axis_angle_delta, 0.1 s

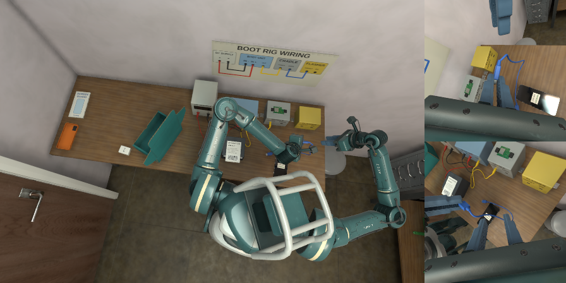R 466 -201 283, 6 53 -85, 83 -49 -25, 32. L 422 -99 269, 65 -34 -68, -76 -28 -59, 8. Base. Camera -56 150 1322, 29 12 -95, 38 -93 0

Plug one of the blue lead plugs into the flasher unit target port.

right position: -2.6 0.0 1.4; rotation: 0.24 0.35 0.90 12.7
left position: -0.9 -0.9 -0.7; rotation: 0.34 -0.84 -0.41 12.1; gripper: 0.0
